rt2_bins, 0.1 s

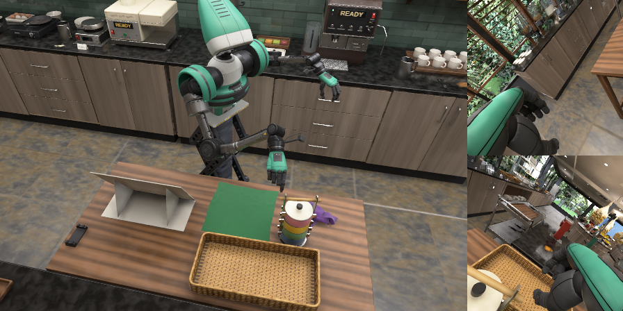R 590 -304 1137, 26 -21 -94, 58 -75 32, 17, tips 15 25 124, 15 69 126, 6 44 74, -10 40 66, -22 39 60. L 405 401 1137, 18 1 -98, -98 1 -18, 44, tips 15 -17 125, 21 -76 126, 4 -77 125, -13 -76 121, -28 -79 109. Base. Camera 1025 -1098 2103, -48 56 -67, 75 66 1

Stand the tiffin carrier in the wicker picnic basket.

0 128 128 128 128 128 128 207 128 127 128 128 130 128 128 128 128 128 128 128 128 128 128 128 128 128 128 128 128 137 128 128 128 128 128 128 128 128 128 128 128 128 128 128 128 128 128 128
